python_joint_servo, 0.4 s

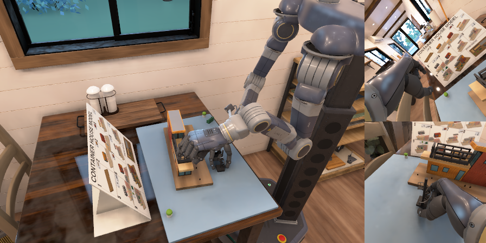R joints 13 15 -87 84 -13 -44 82, 318 185 27, -10 49 -86, 97 24 2, 27, tips 15 17 124, 15 76 126, 6 43 74, -10 40 66, -22 39 60. L joints 56 0 -23 126 15 -66 -18, 444 367 246, 39 17 -91, -89 -20 -42, 27, tips 15 -18 124, 15 -75 125, 6 -44 74, -10 -40 66, -22 -39 59. Torso joints 637. Base. Camera 413 890 787, 8 -79 -61, -99 -10 1
right.servo_j([0.223, 0.259, -1.527, 1.465, -0.228, -0.767, 1.436])
right.gripper.move(0.027)
right.move_thumb(0.015, 0.017, 0.124)
right.move_index(0.015, 0.076, 0.126)
right.move_middle(0.006, 0.043, 0.074)
right.move_ring(-0.010, 0.040, 0.066)
right.move_little(-0.022, 0.039, 0.060)
left.servo_j([0.969, 0.002, -0.398, 2.199, 0.269, -1.151, -0.322])
left.gripper.move(0.027)
left.move_thumb(0.015, -0.018, 0.124)
left.move_index(0.015, -0.075, 0.125)
left.move_middle(0.006, -0.044, 0.074)
left.move_ring(-0.010, -0.040, 0.066)
left.move_little(-0.022, -0.039, 0.059)
torso.move(0.637)
base.move(0.000, 0.000, 0.000)

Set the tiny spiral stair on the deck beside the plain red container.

right.servo_j([0.220, 0.256, -1.526, 1.461, -0.238, -0.765, 1.441])
right.gripper.move(0.002)
right.move_thumb(0.016, 0.027, 0.124)
right.move_index(0.016, 0.064, 0.125)
right.move_little(-0.021, 0.039, 0.060)
left.servo_j([0.969, 0.004, -0.398, 2.197, 0.269, -1.152, -0.321])
left.move_thumb(0.014, -0.018, 0.124)
left.move_index(0.016, -0.076, 0.125)
left.move_middle(0.006, -0.043, 0.074)
left.move_little(-0.021, -0.039, 0.060)
